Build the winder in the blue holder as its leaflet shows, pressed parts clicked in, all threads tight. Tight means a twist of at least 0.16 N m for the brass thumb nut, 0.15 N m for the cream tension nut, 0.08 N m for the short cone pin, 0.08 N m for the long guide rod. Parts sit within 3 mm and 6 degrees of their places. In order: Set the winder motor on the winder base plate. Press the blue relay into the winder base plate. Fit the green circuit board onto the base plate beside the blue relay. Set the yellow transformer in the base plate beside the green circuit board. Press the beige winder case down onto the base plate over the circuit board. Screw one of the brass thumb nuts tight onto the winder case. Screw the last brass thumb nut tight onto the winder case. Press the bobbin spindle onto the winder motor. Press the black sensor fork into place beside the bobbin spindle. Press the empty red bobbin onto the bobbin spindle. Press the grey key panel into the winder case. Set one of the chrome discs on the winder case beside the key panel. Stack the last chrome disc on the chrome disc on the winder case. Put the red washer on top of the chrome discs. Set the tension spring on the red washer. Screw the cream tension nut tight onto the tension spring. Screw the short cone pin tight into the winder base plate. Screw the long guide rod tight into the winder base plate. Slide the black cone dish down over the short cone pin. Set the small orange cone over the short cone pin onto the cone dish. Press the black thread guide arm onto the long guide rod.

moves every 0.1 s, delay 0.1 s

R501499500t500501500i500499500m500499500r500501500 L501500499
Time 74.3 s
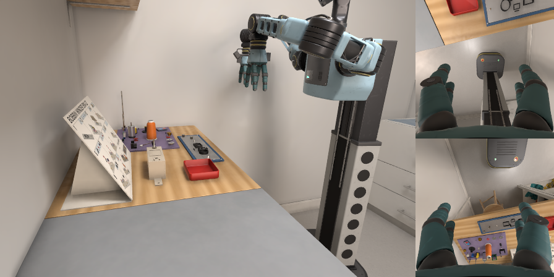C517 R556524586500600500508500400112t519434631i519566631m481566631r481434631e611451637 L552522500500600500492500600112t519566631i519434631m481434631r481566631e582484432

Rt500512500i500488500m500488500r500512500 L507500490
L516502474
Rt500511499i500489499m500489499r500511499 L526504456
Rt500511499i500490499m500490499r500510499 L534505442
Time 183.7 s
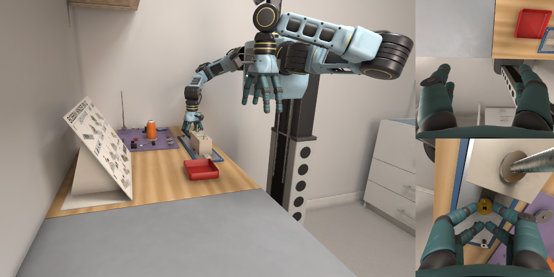C517 R488592563500600500415500448021t519481630i519519630m481510628r481490628e503516635 L543528429500600500469500595112t519566631i519434631m481434631r481566631e615495413

R513500503500578500500t500512495i500478491m500483492r500517492e505502504
R509500501500552500500t500506498i500489496m500494497r500506497
R502499501500505500500t500499501i500501500m500506502r500494502
R495499500500460500500t500497501i500504500m500508502r500492502
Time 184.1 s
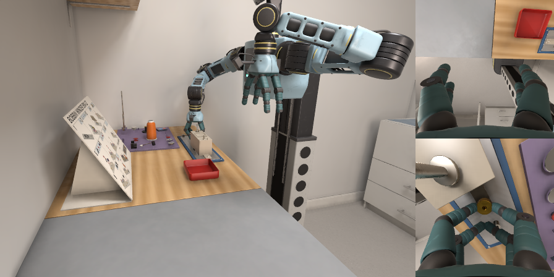C517 R491593564500600500402500520019t519482630i519518630m481506627r481494627e505517636 L543528429500600500469500595112t519566631i519434631m481434631r481566631e615495413

R490500499500433500500t500496500i500504500m500508502r500492502
R489500497499424500500
R490500494500422500500t500499500
R494499496500449500500t500502500i500496499m500500501r500500501
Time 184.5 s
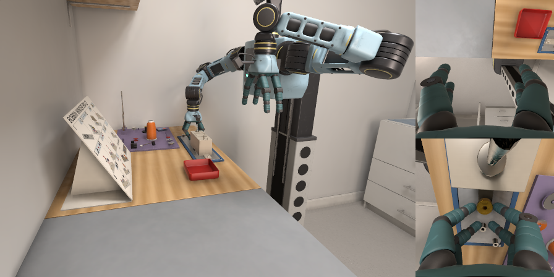C517 R488593563500600500412500453027t519478630i519522631m481514629r481486629e504516636 L543528429500600500469500595112t519566631i519434631m481434631r481566631e615495413

R500499500500495500500t500512497i500481494m500485495r500515495
R506500505500540500500t500503501i500497501m500503502r500497502
R510500506500566500500t500505499i500491497m500494498r500506498
R512500505500576500500t500511496i500480492m500488494r500512494
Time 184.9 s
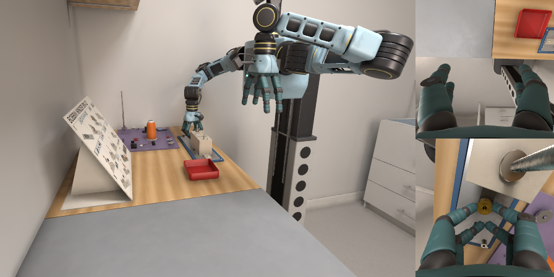C517 R488592563500600500415500448021t519482631i519519631m481510629r481490629e503516635 L543528429500600500469500595112t519566631i519434631m481434631r481566631e615495413

R513500503500578500500i500481492r500514493
R509500502500552500500t500505498i500491497m500496498r500504498
R501499501500505500500t500499501i500501501m500505502r500495502e499498500
R494499501500460500500t500497501i500503501m500507502r500493502e495494498
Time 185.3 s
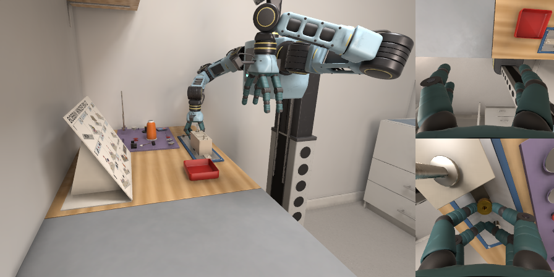C517 R491593564500600500402500520019t519482630i519518630m481506627r481494627e506518636 L543528429500600500469500595112t519566631i519434631m481434631r481566631e615495413

R490499499500434500500t500495500i500505500m500508502r500492502e492493496
R490500497500424501500
R490500494500422500500t500499500
R494499496500448500500t500503500i500495499m500500501r500500501
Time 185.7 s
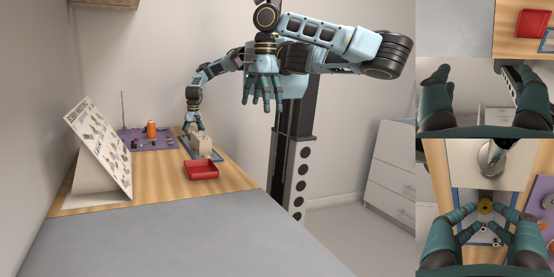C517 R488593563500600500412500453029t519477630i519522631m481514629r481486629e504516636 L543528429500600500469500595112t519566631i519434631m481434631r481566631e615495413

R500499500500495500500t500513496i500480493m500485494r500515494
R506499505500540500500t500504501i500496501m500504502r500496502
R510500506499567500500t500503499i500494498m500496499r500503499
R510500506500563500500t500509497i500484494m500491496r500509496
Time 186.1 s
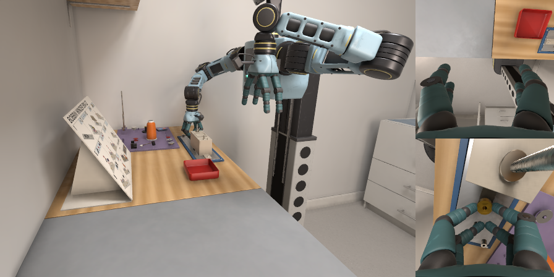C517 R488592563500600500415500448021t518481631i519519631m481510629r481490628e503516635 L543528429500600500469500595112t519566631i519434631m481434631r481566631e615495413

R507500503500541500500t500511496i500482493m500486494r500514494
R504500502500519500500t500509497i500485495m500491497r500509497
Rt500506498i500489496m500497499r500503499
Rt500504499i500492497m500499500r500500501
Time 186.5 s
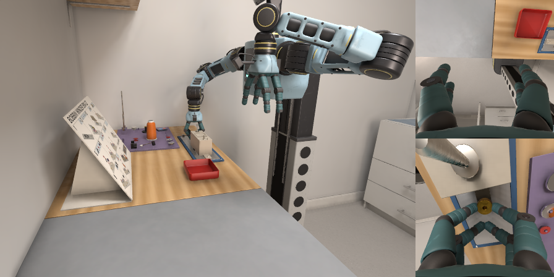C517 R490593564500600500400500492019t518483630i519518630m481506628r481494627e505517636 L543528429500600500469500595112t519566631i519434631m481434631r481566631e615495413

Rt500503500i500494499m500502501r500498501
R501500501500504500500t500501500i500497499m500504501r500496501
R505500500500524500500t500501500i500498500m500504502r500496502
R507500500500540500500t500501500m500503501r500497501
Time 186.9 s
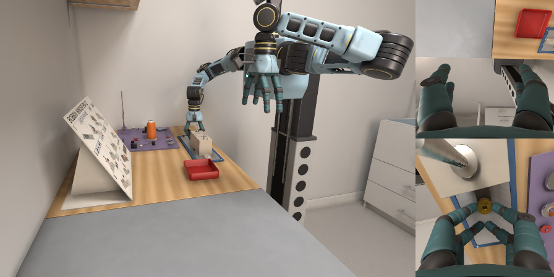C517 R490592564500600500400500494021t518482631i519519631m481509629r481491629e505517636 L543528429500600500469500595112t519566631i519434631m481434631r481566631e615495413

R504500500500518500500t500501500i500499500m500499500r500501500
R497500501500479500500t500499500i500501500
R492500500500443500500t500497500i500503500m500501499r500499499
R489500498500427500500t500496500i500504500m500503500r500497500
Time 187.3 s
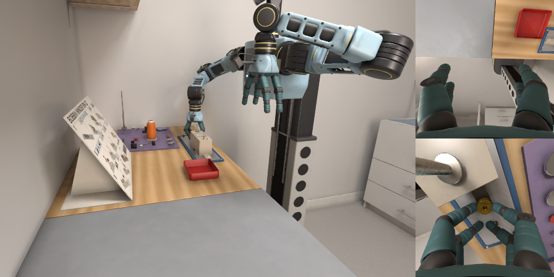C517 R491593564500600500400500504023t518481631i519520631m481509629r481490629e505517637 L543528429500600500469500595112t519566631i519434631m481434631r481566631e615495413

R490499495500423500500m500503500r500497500e490495492
R491499494500430500500t500501500i500499500m500507502r500493502
R497499498500471500500t500506499i500491498m500499500r500501500
R503500503500519500500t500504500i500496500m500505502r500495502
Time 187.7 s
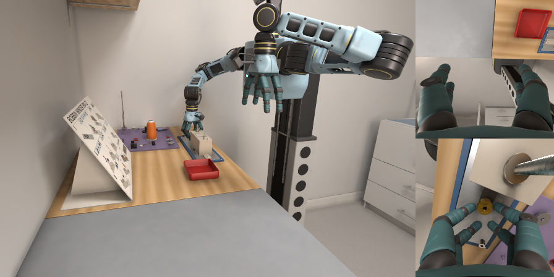C517 R487593562500600500429500430027t518479631i519522631m481514630r481486630e503516635 L543528429500600500469500595112t519566631i519434631m481434631r481566631e615496413

R509500506500557500500t500505498i500491497m500494498r500506498
R511500506500573500500t500509496i500485494m500485494r500515494
R512500504500577500500t500509497
R512499502500569500500t500505499i500490497m500493498r500507498
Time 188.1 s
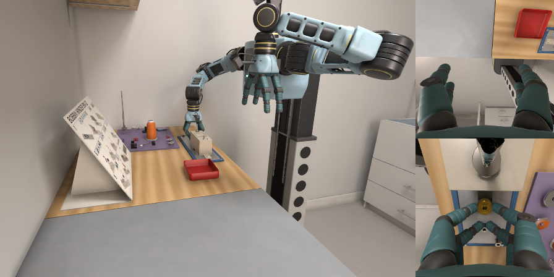C517 R490593564500600500402500478019t518482630i519518630m481506627r481493627e504516636 L543528429500600500469500595112t519566631i519434631m481434631r481566631e615496413

R505499501500529500500t500501500i500497499m500503501r500497501
R498499501500481500500t500499500i500502500m500507502r500493502
R492500500500444500500t500497500i500504500m500509501r500492501
R490500499500428500500t500497500m500507501r500493501
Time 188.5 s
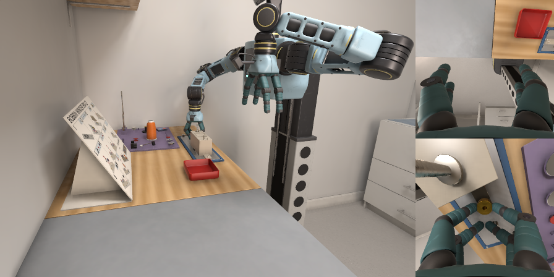C517 R491593564500600500400500504022t518481630i519519630m481510629r481490629e505517636 L543528429500600500469500595112t519566631i519434631m481434631r481566631e615496413

R490500496500423500500e491495493
R491499494500430500500t500503501i500497501m500504502r500496502e490495492
R497499498500471500500t500506499i500490498m500493499r500507499
R503500503500519501500t500503501i500497501m500503502r500498502
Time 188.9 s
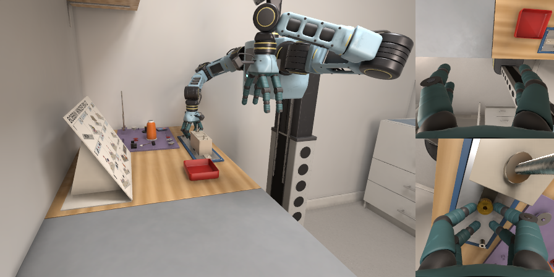C517 R487593563500600500429500430024t518480631i519520631m481516630r481484630e503516635 L543528429500600500469500595112t519566631i519434631m481434631r481566631e615495413

R509500506500556500500t500505499i500492498m500492498r500508498
R511500506500572500500t500510497i500485495m500488495r500512495
R512500504500577500500t500507497i500488495m500490496r500510496
R511499502500570500500t500504498i500493497m500498499r500502499
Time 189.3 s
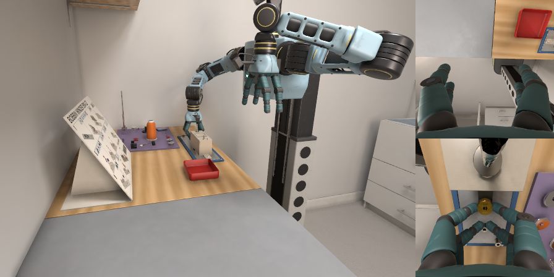C517 R490593564500600500403500478019t518483631i519518631m481507628r481493628e504516636 L543528429500600500469500595112t519566631i519434631m481434631r481566631e615496413

R505499501500529500500t500501499i500498499m500503501r500497501
R498499501500482500500t500499501i500502501m500506502r500494502
R492499500500444500500t500497501i500504501m500507502r500493502
R490499498500428500500t500495500i500505500m500508501r500492501
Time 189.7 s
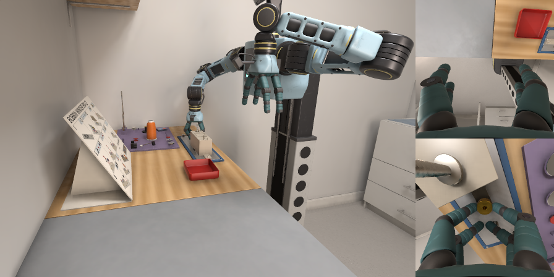C517 R491593564500600500400500504023t518481631i519520631m481510629r481490629e505517636 L543528429500600500469500595112t519566631i519434631m481434631r481566631e615496413

R490500496500423500500t500496500
R491500494499430500500t500501500i500499500m500504502r500496502
R497500498500471500500t500508499i500489498m500494499r500506499
R502499503500518500500t500505500i500496500m500501501r500499501e501497503
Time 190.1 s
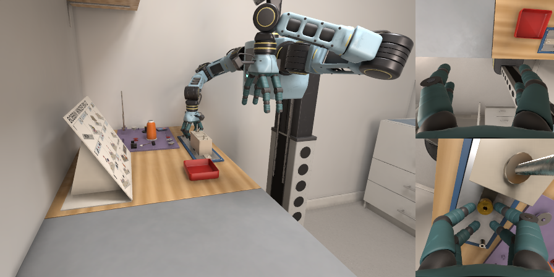C517 R487593562500600500428500430028t518478631i519522631m481517630r481483630e503517635 L543528429500600500469500595112t519566631i519434631m481434631r481566631e615496413

R508499506500556500500t500507498i500491497m500492497r500508497
R511500506500572501500t500507497i500489496m500491496r500509496
R513500504500577501500t500505498i500492497m500494498r500506498
R512500502500570500500t500503499i500494499m500498500r500502500
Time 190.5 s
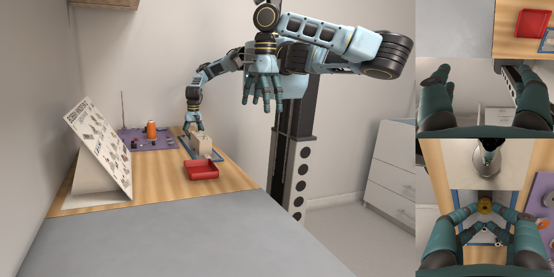C517 R490593564500600500403500478020t518482630i519518630m481509628r481491628e504516636 L543528429500600500469500595112t519566631i519434631m481434631r481566631e615495413

R505499501500529500500t500501500i500498500m500503502r500497502
R498499501500482500500t500499500i500501500m500505501r500495501
R492500500500444500500t500497500i500503500m500507501r500493501
R489500498500428500500t500496500i500504500
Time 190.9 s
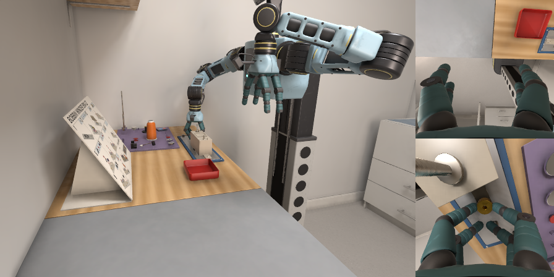C517 R491592564500600500400500504022t518481631i519520631m481511629r481489629e505517636 L543528429500600500469500595112t519566631i519434631m481434631r481566631e615495413

R490500495500423500500t500497500m500504500r500496500
R491499494500430500500t500501500i500499500m500504502r500496502
R498500498500471500500t500507498i500489497m500493499r500507499
R503499503500518500500t500504500i500496500m500502502r500498502e501497503
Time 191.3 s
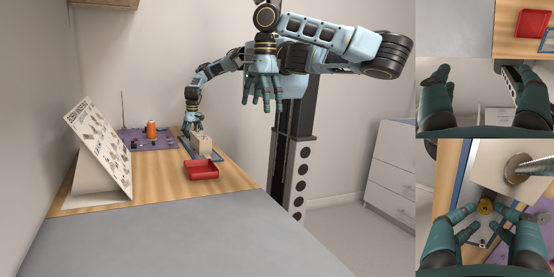C517 R488593563500600500423500436028t518478631i519522631m481516629r481484629e503517635 L543528429500600500469500595112t519566631i519434631m481434631r481566631e615495413

R508500506500556500500t500507498i500488496m500489496r500511496
R510500506500568500500t500513495i500479491m500482491r500518491
R508500504500553500500m500483492r500517492
R505499503500530500500t501511497i500482494m500491497r500509497
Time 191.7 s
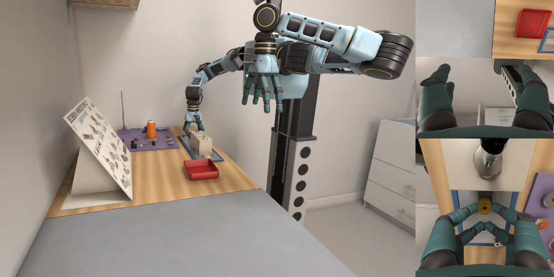C517 R489593564500600500403500475019t518483630i519518630m481506627r481494627e504516636 L543528429500600500469500595112t519566631i519434631m481434631r481566631e615495413

Rt501508498i500486495m500496499r500504499
Rt500506499i500488497m500498500r500502500
Rt500505499i500492498m500501501r500499501
R501500501t500503499i500494498m500503501r500497501
R503500501499513500500t500502500i500496499m500505502r500495502
